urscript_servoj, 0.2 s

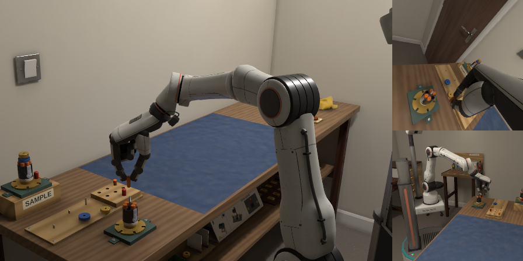R joints 61 11 94 21 68 -94, 457 -435 142, 4 -1 -100, 100 -3 4, 0, tips 21 51 176, 23 80 178, 9 64 90, -14 60 80, -31 59 72. Torso joints 337. Base. Camera 380 789 703, -9 -94 -33, -100 8 3
servoj([1.0585, 0.1959, 1.6386, 0.3584, 1.1930, -1.6392])
rq_move(255)
set_thumb([0.021, 0.051, 0.176])
set_index([0.023, 0.080, 0.178])
set_middle([0.009, 0.064, 0.090])
set_ring([-0.014, 0.060, 0.080])
set_little([-0.031, 0.059, 0.072])
set_torso([0.337])
set_base([0.000, 0.000, 0.0000])

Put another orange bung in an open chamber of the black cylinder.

servoj([1.0229, 0.0772, 1.7572, 0.3483, 1.1503, -1.5582])
set_thumb([0.022, 0.058, 0.175])
set_index([0.024, 0.073, 0.176])
set_middle([0.009, 0.064, 0.089])
set_ring([-0.015, 0.061, 0.080])
set_little([-0.030, 0.059, 0.073])
